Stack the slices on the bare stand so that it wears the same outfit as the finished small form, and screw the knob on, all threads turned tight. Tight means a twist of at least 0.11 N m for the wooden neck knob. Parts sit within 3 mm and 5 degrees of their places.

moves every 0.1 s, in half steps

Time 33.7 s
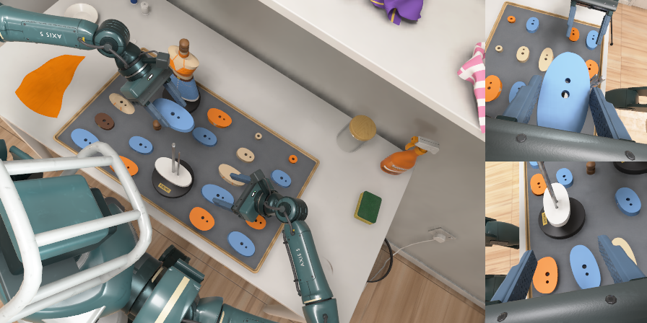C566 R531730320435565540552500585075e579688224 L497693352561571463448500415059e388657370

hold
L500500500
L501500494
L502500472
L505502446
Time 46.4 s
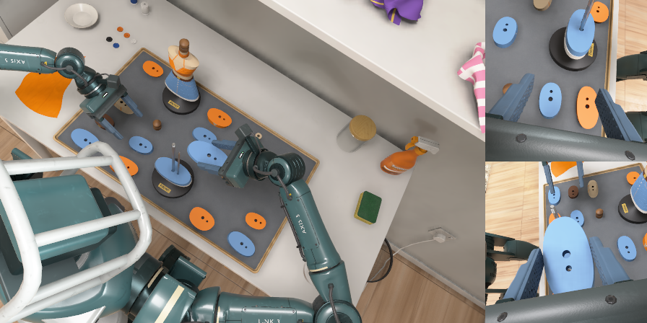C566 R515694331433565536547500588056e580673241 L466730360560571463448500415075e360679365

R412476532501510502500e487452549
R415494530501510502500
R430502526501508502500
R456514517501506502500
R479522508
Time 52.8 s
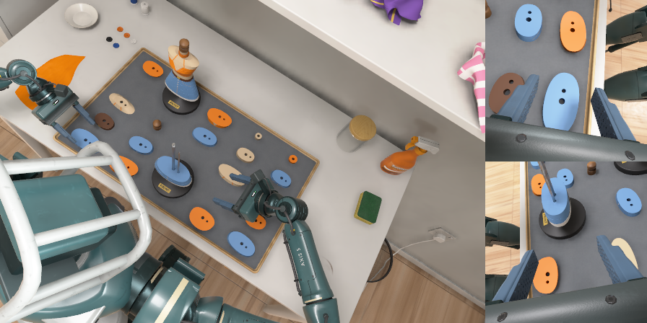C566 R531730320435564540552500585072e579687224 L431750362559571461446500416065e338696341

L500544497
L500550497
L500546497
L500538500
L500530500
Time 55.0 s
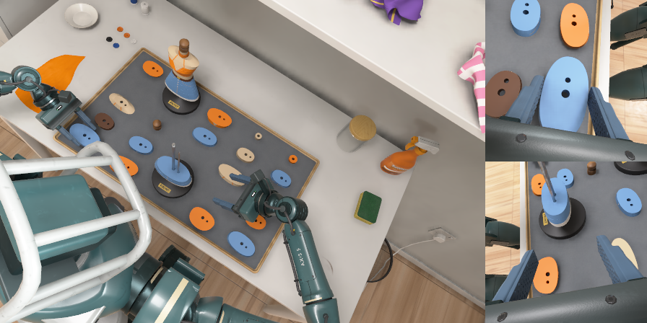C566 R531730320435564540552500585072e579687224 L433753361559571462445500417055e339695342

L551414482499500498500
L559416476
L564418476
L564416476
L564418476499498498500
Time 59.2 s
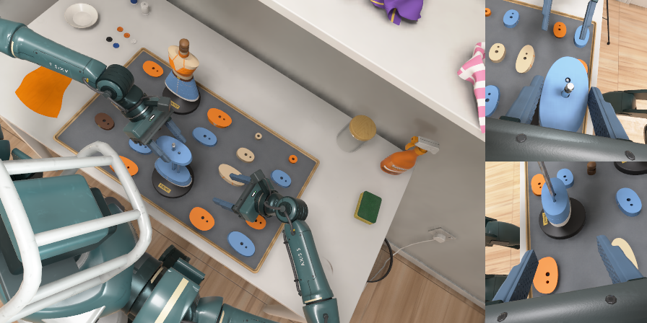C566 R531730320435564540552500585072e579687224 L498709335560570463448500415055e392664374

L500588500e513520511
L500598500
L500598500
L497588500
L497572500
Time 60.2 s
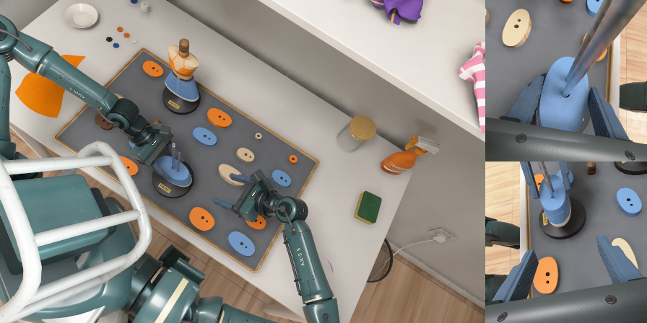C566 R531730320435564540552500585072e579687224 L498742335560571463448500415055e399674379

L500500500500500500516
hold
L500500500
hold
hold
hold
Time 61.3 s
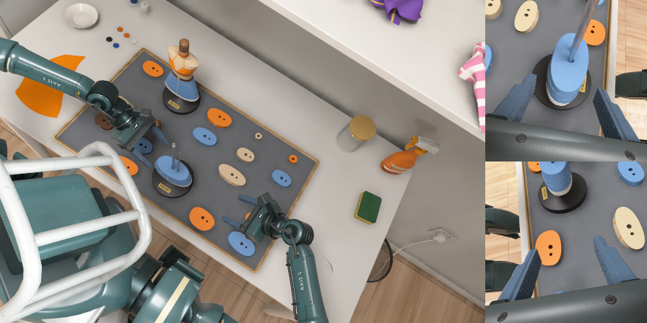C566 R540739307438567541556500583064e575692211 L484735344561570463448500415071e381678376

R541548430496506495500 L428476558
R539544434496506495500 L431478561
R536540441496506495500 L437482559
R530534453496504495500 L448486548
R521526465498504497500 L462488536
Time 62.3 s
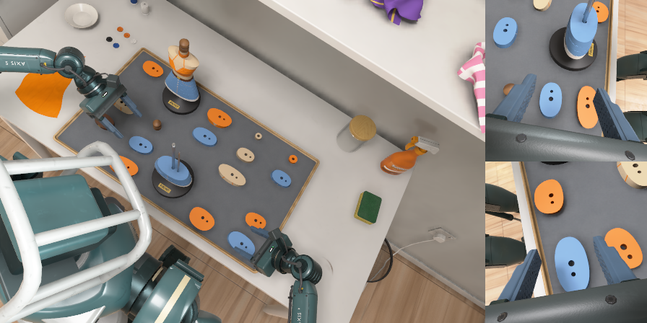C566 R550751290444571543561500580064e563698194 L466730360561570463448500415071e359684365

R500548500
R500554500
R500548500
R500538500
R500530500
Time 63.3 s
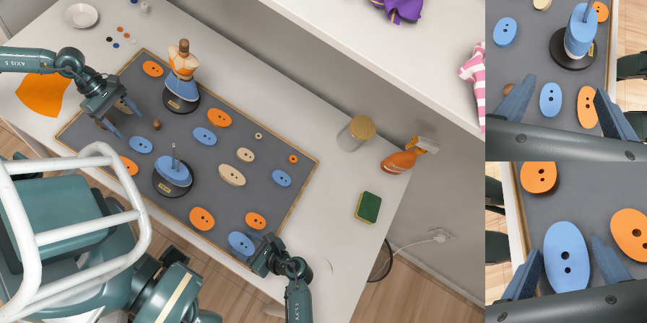C566 R550765290444571543560500580060e566697198 L466730360560570463448500415071e359684365

R500500500500500500496
hold
R500500500500500500496
hold
R500500500500500500496
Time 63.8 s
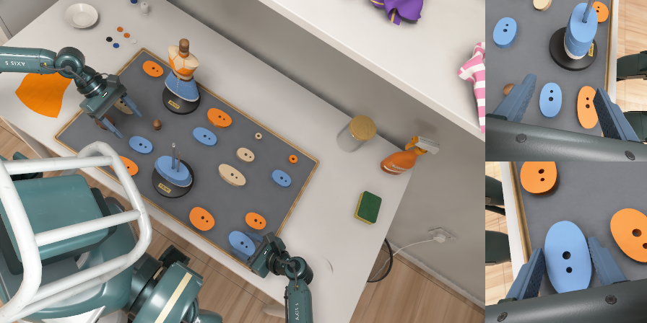C566 R550765290444571543560500580053e566697198 L466730360560570463448500415071e359684365

hold
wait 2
R498468501
R495436504
R483416515500498500500
R472412526
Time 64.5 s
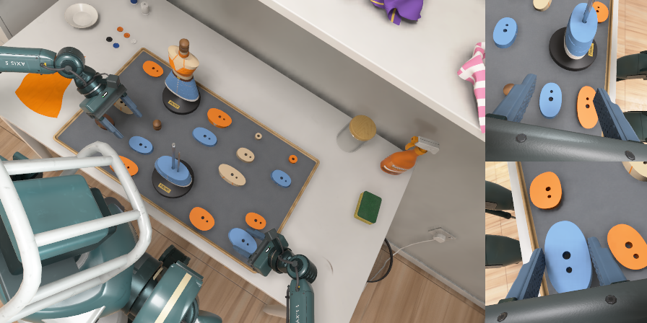C566 R548753291444571543560500580052e565697196 L466730360560570463448500415071e359684365

R460414537500496500500
R452416543
R449418545500498500500
R449418545500498500500
R449418545501496502500
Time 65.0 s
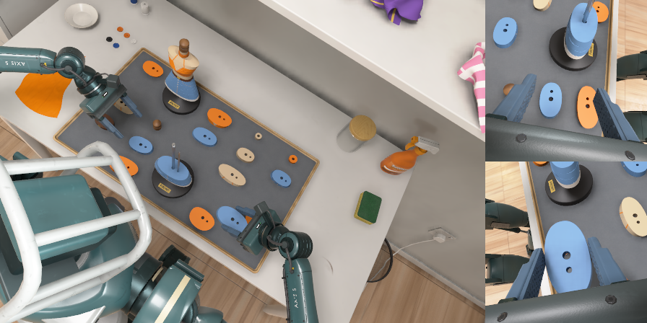C566 R536731302443571541558500581052e571694204 L466730360560571463448500415071e359684365

R447418546
R450418547501498502500
R450418547500498500500e528456572
R448420548500498500500e523446575
R445422550501498502500e515440581
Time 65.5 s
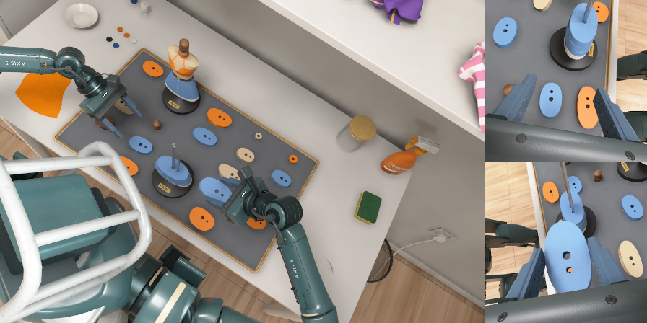C566 R522709315442571540556500583052e579684223 L466730360560571463448500415071e359684365

R442426553501496502500
R440432554
R434446558500496500500
R430462564
R433480561501498502500
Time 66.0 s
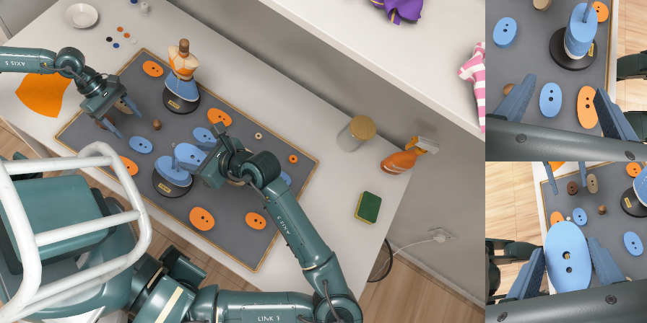C566 R505693330441572537554500584052e578668248 L466730360560571463448500415071e359684365

R443498551501498502500e482468570
R463514534e487482544
R483522517e495496521
R495516506
hold
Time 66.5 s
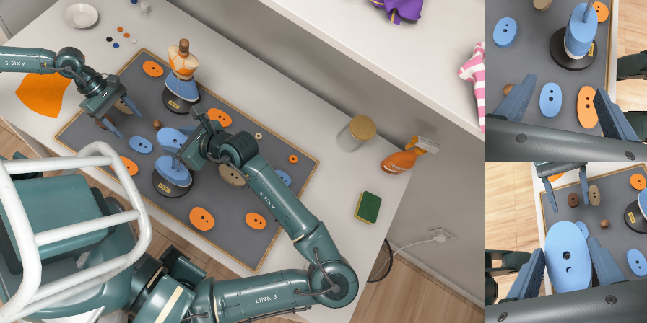C566 R496695338440571537553500585052e576664259 L466730360560571463448500415071e359684365

hold
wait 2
R497500500
R496504501
R497508500
R500510500
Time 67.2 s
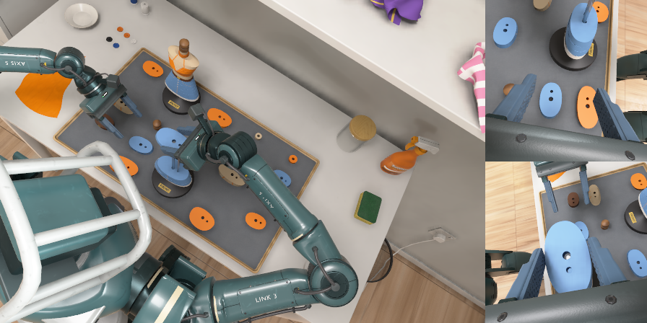C566 R495696338440571537553500585052e576664259 L466730360560570463448500415071e359684365

R500510500
R500510500
R500510500
R500510500
R500508500
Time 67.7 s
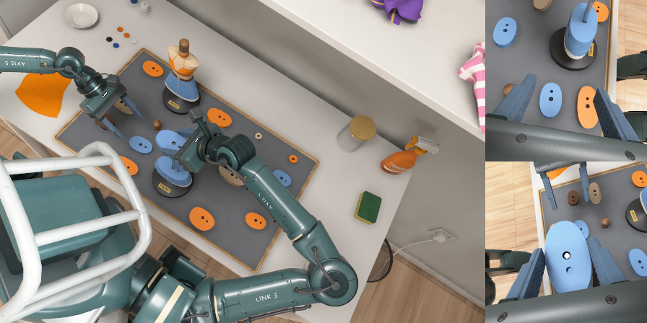C566 R495699338440571537553500585052e576665259 L466730360560570463448500415071e359684365

R500508500
R500510500
R500508500
hold
hold
hold
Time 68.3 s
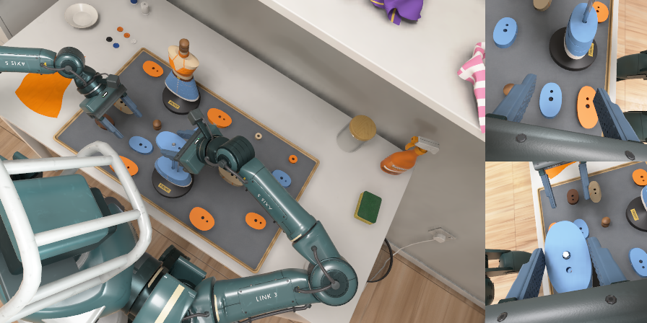C566 R495701338440571537553500585052e576666259 L466730360560570463448500415071e359684365

R500514500
R500528500
R500540500
R500548500
R500566500e505518504
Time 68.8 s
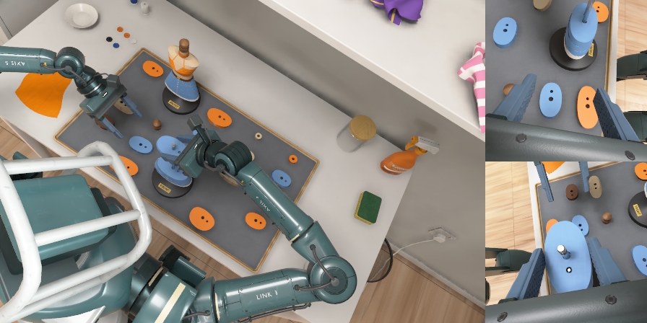C566 R495709338440571537553500585052e577669260 L466730360560570463448500415071e359684365

R500582500e504522509
R500592500e507528512 L500500500
R500592500e505530516
R500580500
R500566500
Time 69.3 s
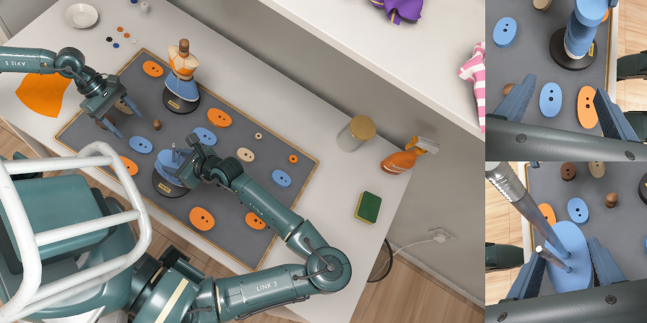C566 R495732338440571537553500585052e578676264 L466730360560571463448500415071e359684365

R502550499
R502534499
R500516500
hold
hold
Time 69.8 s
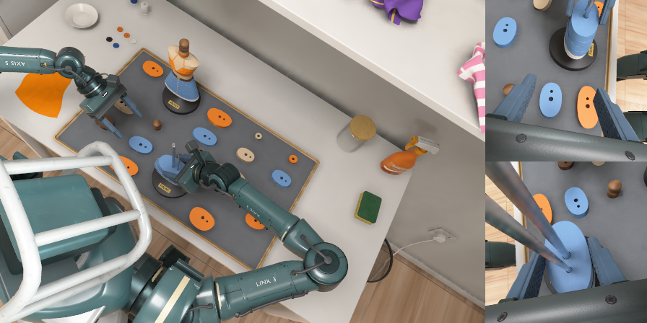C566 R495739338440571537553500585052e579679265 L466730360560570463448500415071e359684365

R500500500500500500516
hold
hold
hold
hold
hold
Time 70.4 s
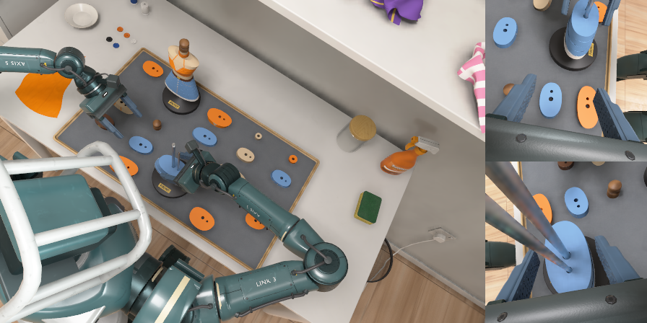C566 R495739338440571537553500585068e579679265 L466730360560570463448500415071e359684365

R524488485
R550476473
R568470478
R571472495
R562484537e503508490
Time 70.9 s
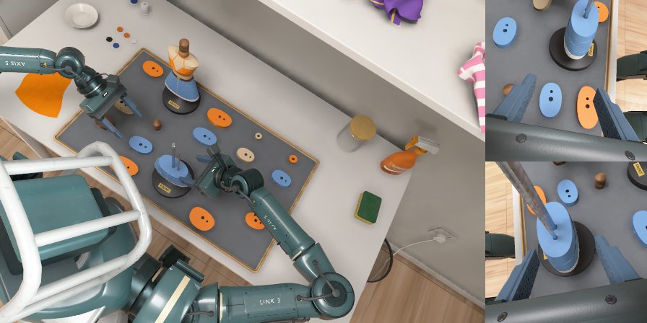C566 R510733335440571537553500585068e581682251 L466730360561570463448500415071e359684365

R550496575500498500500e494502546
R538510596e490504571
R533516600500498500500
R526528597500498500500
R519538593
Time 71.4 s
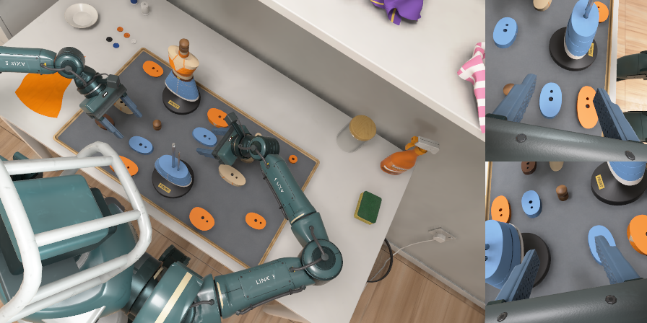C566 R519738360439571535551501586068e578685268 L466730360560571463448500415071e359684365

R509550583502498499500
R502556573502498499500
R495554554500498500500
R492544536
R494524519502500499500
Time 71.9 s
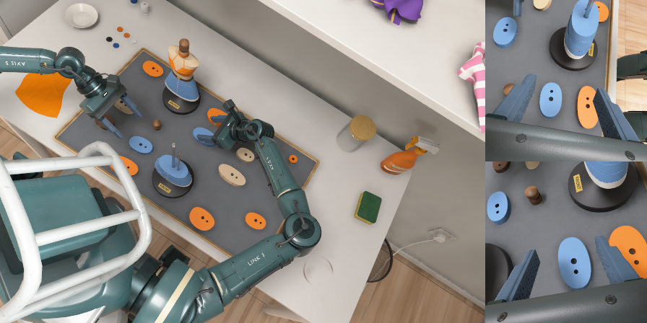C566 R518750375438571534549501587068e572695284 L466730360560571463448500415071e359684365

hold
hold
hold
R499524498500498500497
R499548498
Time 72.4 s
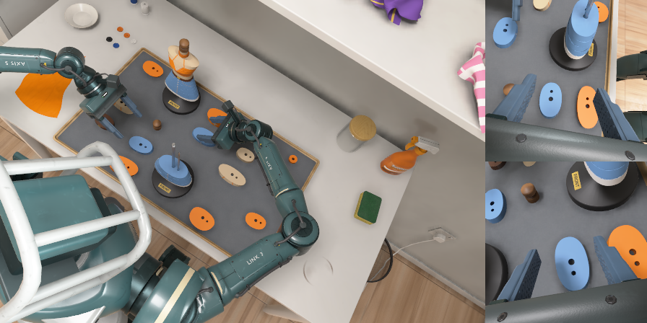C566 R518754375438571534548500588065e571696285 L466730360560570463448500415071e359684365

R499556498500498500500
R500548500500498500500
R498540501e494516505
R500530500
R500516500
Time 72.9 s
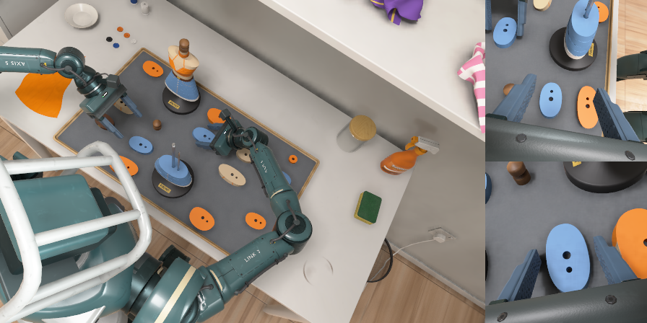C566 R518764375438571533547500588065e569703287 L466730360560570463448500415071e359684365

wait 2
R500500500
R500500500500500500496
hold
R500500500500500500496
hold
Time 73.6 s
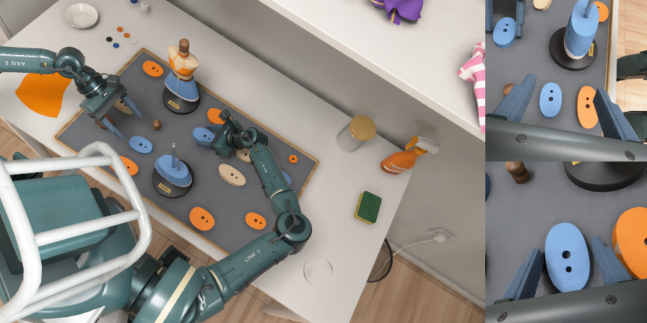C566 R518765375438571533547500588059e569703287 L466730360560570463448500415071e359684365

R500500500500500500496
hold
R500500500500500500496
hold
R500500500500500500496
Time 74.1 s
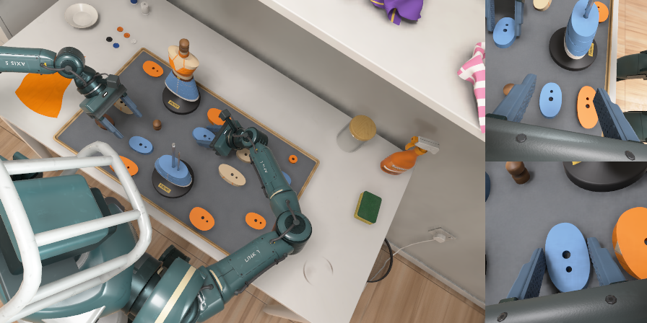C566 R518765375438571533547500588051e569703287 L466730360560570463448500415071e359684365

hold
hold
hold
R499466498
R498432497500500500506
R492408486
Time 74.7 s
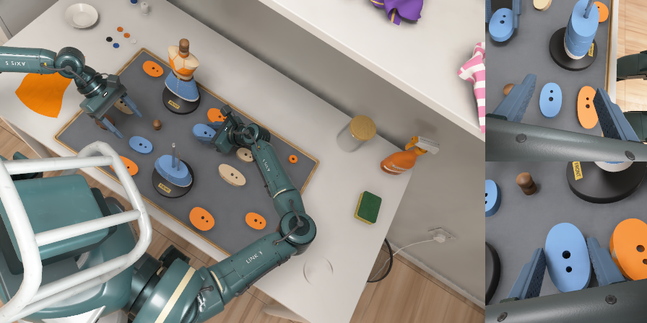C566 R518755375438571533547500588050e570699286 L466730360560570463448500415071e359684365

R484404475
R480400465500502500500
R476400461e516436464
R475400459e511436465
R474402457498500501500e508442464
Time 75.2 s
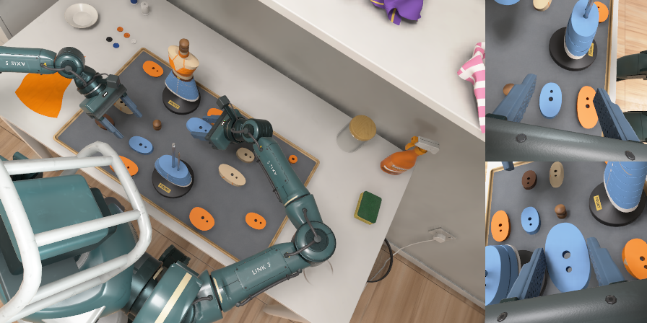C566 R512729365438571535549500587050e575683277 L466730360560570463448500415071e359684365

R475402456498502501500e506446464
R475402456500502500500
R473402456500502500500
R470404452
R469410448500502500500
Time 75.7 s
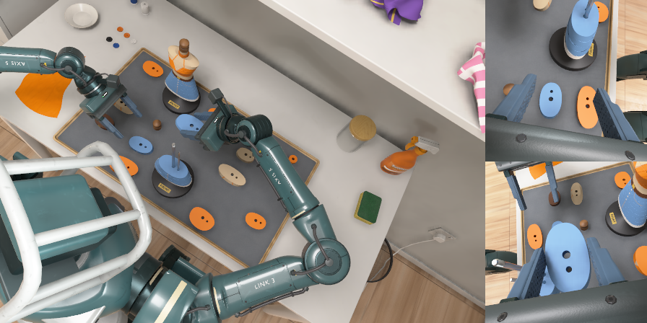C566 R505703352439571536551500586050e575670268 L466730360560570463448500415071e359684365

R466418443500502500500e496456461
R462444438500502500500e498464460
R464476437500502500500e500480463
R475506456498502501500e503494473
R486520478
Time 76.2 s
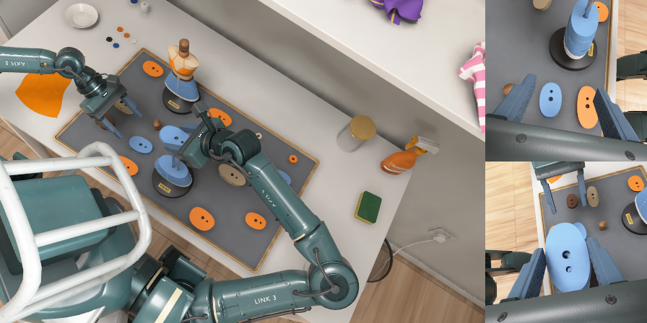C566 R497694338440571537553500585050e575662258 L466730360560570463448500415071e359684365

R494516492
R499506498
hold
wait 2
R497500500
R496502501500502500500
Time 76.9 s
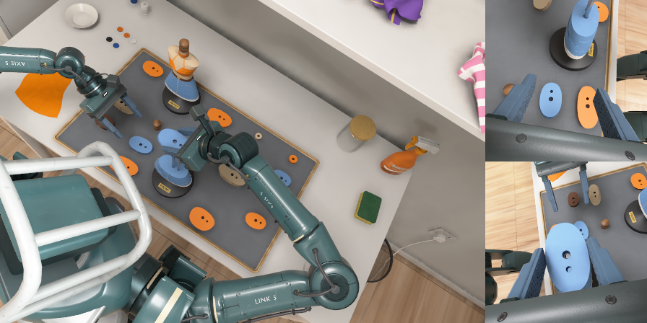C566 R496696338440571537553500585050e575663258 L466730360560570463448500415071e359684365

R496504501
R498508501
R500510500
R500510500
R500510500
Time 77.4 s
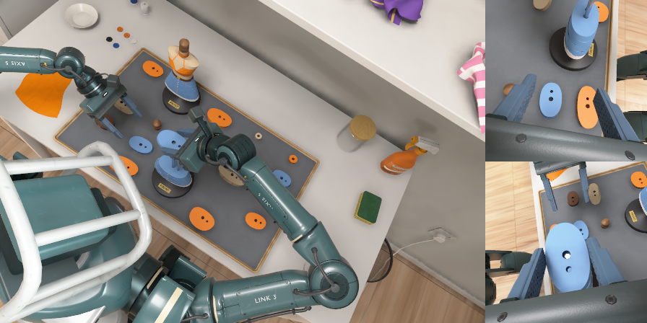C566 R495698338440571538553500585050e575663258 L466730360560570463448500415071e359684365

R502510499
R502510499
R500510500
R500510500
R500508500
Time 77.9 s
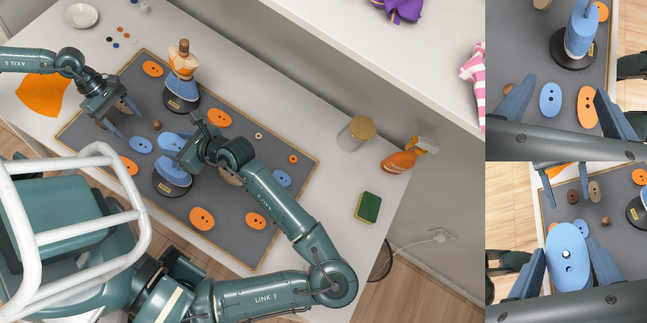C566 R496701338440571537553500585050e576664258 L466730360560570463448500415071e359684365

R500504500
R500502500
hold
hold
R500512500
R500526500
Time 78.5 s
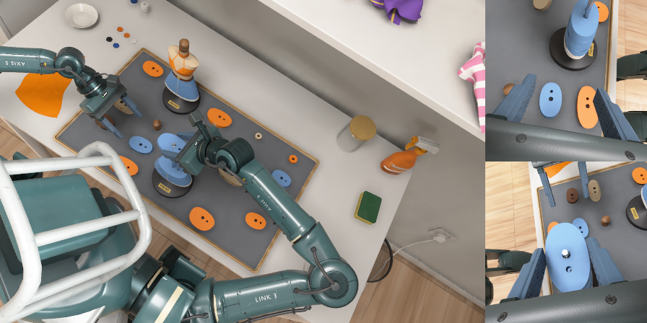C566 R496703338440571537553500585050e576664258 L466730360560570463448500415071e359684365

R500538500
R500544500
R500560500
R500576500e505522511
R500586500e503522515
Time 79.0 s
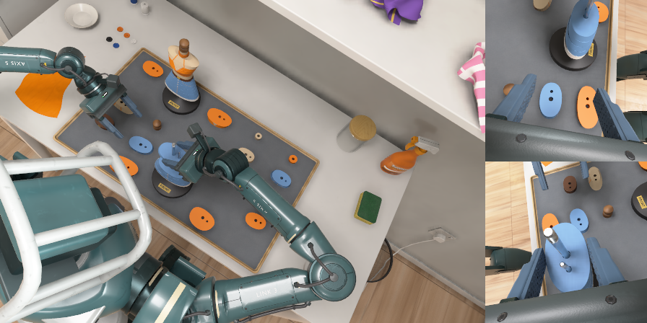C566 R496719338440571537553500585050e577669260 L466730360560571463448500415071e359684365

R500586500e505522514
R500576500
R500562500
R500546500
R500530500
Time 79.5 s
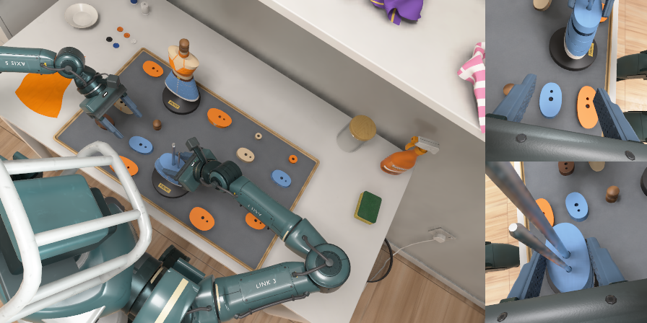C566 R496736338440571537553500585050e578675264 L466730360560571463448500415071e359684365

R500514500
R500504500
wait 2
R500502500500500500516
hold
R500500500
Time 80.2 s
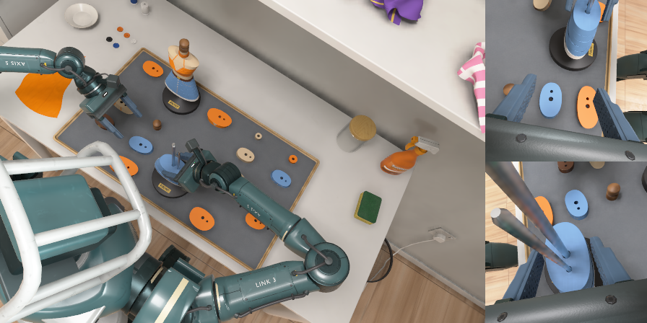C566 R495737338440571537553500585062e578676265 L466730360560570463448500415071e359684365

hold
hold
hold
R524488485 L507528502500494500496
R549478472 L515556504500490500500
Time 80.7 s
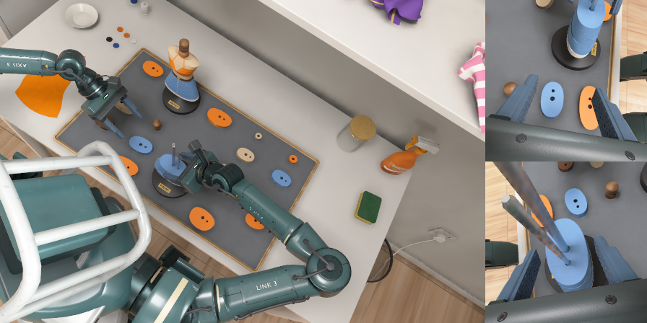C566 R499735336440571537553500585066e579676262 L467734361561570465450500413067e360685365

R563472461 L520572503500488500497e521508515
R568472460 L519574506500488500500
R578476460 L516564505500490500500
R583482461500498500500 L512548503500492500500
R583484464 L507526502
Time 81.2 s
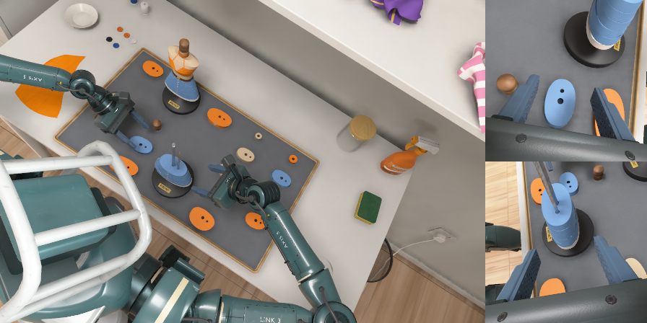C566 R519729325440571537553500585066e581683238 L472750362564570470458500409064e365688369

R578488468500498500500
R565490474
R549494479500498500500
R526496488
hold
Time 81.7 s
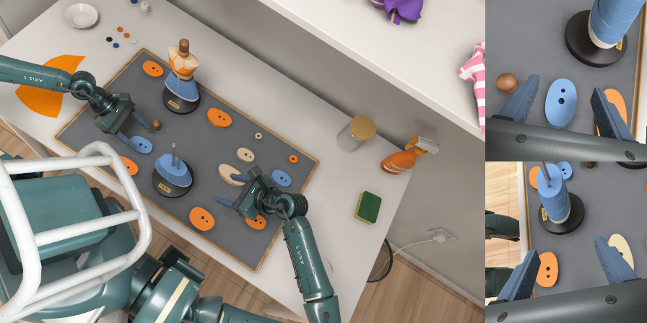C566 R532727320439570537552500586066e580687225 L472750362564570470458500409064e365688369

hold
hold
hold
L502524499
L500546497501498502500
L500554497
